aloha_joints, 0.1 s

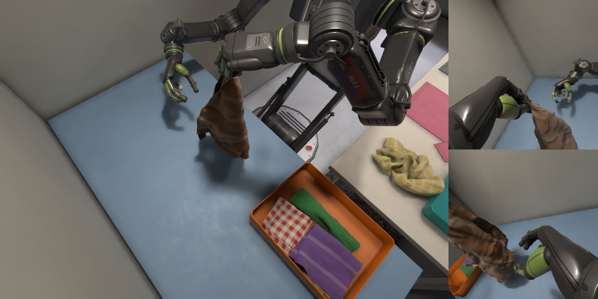R joints 32 17 -4 79 77 -69 16, 583 -118 190, -12 91 -41, 99 13 1, 37, tips 15 21 124, 24 73 125, 7 73 125, -10 41 66, -21 39 59. L joints 81 23 -37 79 78 -81 2, 585 58 433, 6 -34 -94, -68 68 -29, 0, tips 16 -41 125, 25 -50 126, 7 -48 125, -10 -43 56, -22 -42 51. Torso joints 440. Base. Camera 874 347 830, -34 -32 -88, -76 65 5
[1.406, 0.403, -0.653, 1.371, 1.361, -1.406, 0.041, 0.00, 0.016, -0.041, 0.125, 0.025, -0.050, 0.126, 0.007, -0.048, 0.125, -0.010, -0.043, 0.056, -0.022, -0.042, 0.051, 0.565, 0.293, -0.065, 1.375, 1.337, -1.199, 0.283, 0.39, 0.015, 0.021, 0.124, 0.024, 0.073, 0.125, 0.007, 0.073, 0.125, -0.010, 0.041, 0.066, -0.021, 0.039, 0.059, 0.440, 0.000, 0.000, 0.000]

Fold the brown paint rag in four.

[1.422, 0.381, -0.636, 1.294, 1.428, -1.433, -0.086, 0.00, 0.018, -0.069, 0.112, 0.020, -0.037, 0.120, 0.004, -0.035, 0.118, -0.010, -0.043, 0.056, -0.021, -0.042, 0.051, 0.565, 0.293, -0.065, 1.375, 1.337, -1.199, 0.284, 0.39, 0.015, 0.021, 0.124, 0.024, 0.073, 0.125, 0.007, 0.073, 0.125, -0.010, 0.041, 0.066, -0.021, 0.039, 0.059, 0.440, 0.000, 0.000, 0.000]
